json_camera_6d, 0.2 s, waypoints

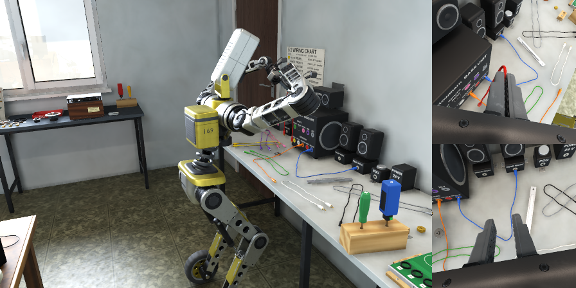R 420 -155 1501, 56 68 48, 40 29 -87, 23. L 387 -288 1782, 57 77 -30, -70 25 -67, 2. Base. Camera 698, -4 -94 -33
{"right": {"position": [0.420, -0.155, 1.501], "rotation": [0.729, -0.675, 0.111, 0.399, 0.288, -0.871], "gripper": 0.023}, "left": {"position": [0.387, -0.288, 1.782], "rotation": [0.437, -0.587, -0.681, -0.699, 0.255, -0.669], "gripper": 0.002}, "base": [0.000, 0.000, 0.000]}

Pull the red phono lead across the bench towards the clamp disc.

{"right": {"position": [0.420, -0.156, 1.501], "rotation": [0.729, -0.675, 0.111, 0.400, 0.288, -0.870], "gripper": 0.023}, "left": {"position": [0.411, -0.273, 1.737], "rotation": [0.365, -0.573, -0.734, -0.786, 0.233, -0.573], "gripper": 0.000}, "base": [0.000, 0.000, 0.000]}
